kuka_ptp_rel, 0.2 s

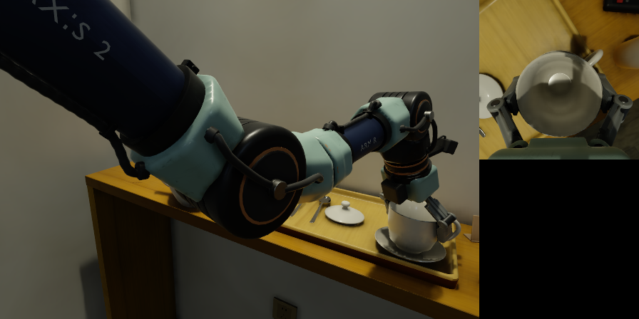R joints 19 40 61 -6 -75 -167, 619 -241 956, 38 -24 -89, -53 -85 0, 89. Torso joints 347. Base. Camera 25 -224 1234, 81 51 -31, 54 -84 2

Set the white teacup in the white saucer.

PTP_REL {A1 0.04, A2 -0.12, A3 -0.42, A4 0.00, A5 0.53, A6 0.02}
GRIP(79.0)
